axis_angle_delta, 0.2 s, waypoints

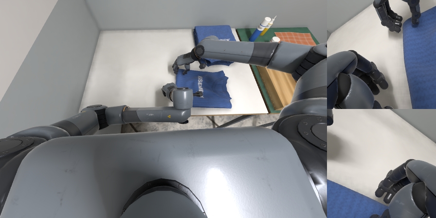R 565 -138 49, -1 -1 -100, 33 94 -2, 29, tips 17 26 123, 26 71 124, 6 72 124, -15 71 121. L 397 -66 53, 2 0 -100, -94 -33 -2, 28, tips 17 -25 123, 26 -69 124, 6 -71 124, -15 -69 121. Base. Head -3 69. Camera 106 -3 606, 36 -2 -93, -6 -100 0

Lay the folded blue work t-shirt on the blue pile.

right position: 0.5 -0.8 -0.2; rotation: 0.28 -0.01 0.96 3.6; gripper: 2.5; thumb: 0.0 0.3 0.0; index: 0.0 -0.3 0.0; middle: 0.0 -0.2 0.0; ring: 0.0 -0.2 0.0
left position: -0.3 -2.6 -0.1; rotation: 0.18 -0.20 -0.96 2.6; gripper: 2.7; thumb: 0.1 0.0 0.0; index: 0.0 0.0 0.1; middle: 0.0 0.2 0.1; ring: 0.0 0.2 0.0
base: 0.0 0.0 0.0
